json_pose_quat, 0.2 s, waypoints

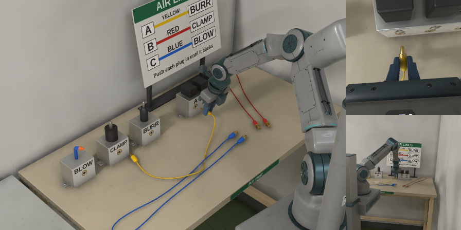R 693 -120 900, 31 4 -95, 14 -99 1, 15. Base. Camera -625 1026 2147, 65 -48 -59, -60 -80 0
{"arm": {"position": [0.693, -0.120, 0.900], "rotation": [0.008, -0.985, -0.069, -0.155], "gripper": 0.015}, "base": [0.000, 0.000, 0.000]}

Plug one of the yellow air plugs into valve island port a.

{"arm": {"position": [0.703, -0.117, 0.899], "rotation": [0.008, -0.985, -0.070, -0.155], "gripper": 0.000}}
